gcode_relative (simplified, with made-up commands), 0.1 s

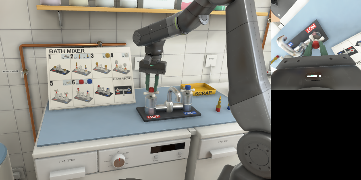R 533 -181 142, 0 0 -100, 94 35 0, 25. Base. Camera 71 589 471, 54 -76 -36, -81 -59 3

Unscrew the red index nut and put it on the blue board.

G91 G1 X0.3 Y0.1 Z0.1 A0.1 B-0.1 C11.0 S0.3
